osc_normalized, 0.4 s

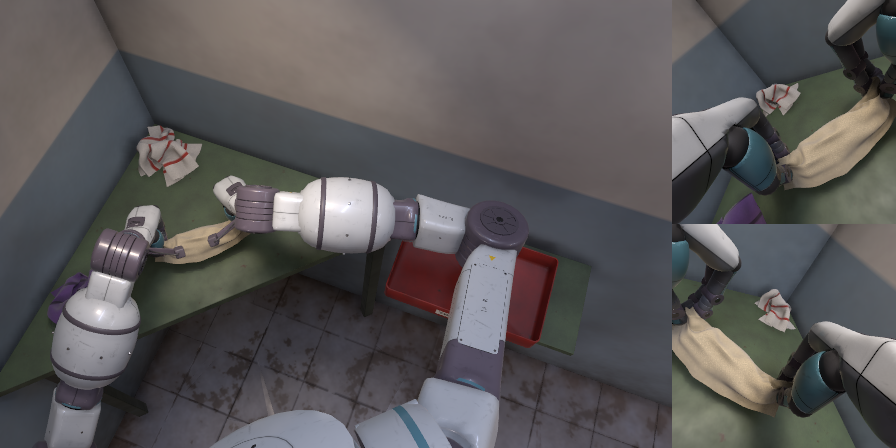R 735 -99 100, 1 0 -100, 99 13 1, 0, tips 18 45 153, 28 65 155, 6 54 151. L 738 84 99, 0 0 -100, -98 18 0, 0, tips 19 -43 153, 28 -64 155, 6 -60 152. Base. Camera 111 -87 1286, 40 -16 -90, -38 -92 0

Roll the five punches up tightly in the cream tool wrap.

[-0.067, -0.158, 0.179, 0.001, -0.009, -0.094, 1.00, 0.000, 0.000, 0.000, 0.000, 0.000, 0.000, 0.000, 0.000, 0.000, -0.004, -0.159, 0.178, -0.003, -0.002, -0.085, 1.00, 0.000, 0.000, 0.000, 0.000, 0.000, 0.000, 0.000, 0.000, 0.000, 0.000, 0.000, 0.000]
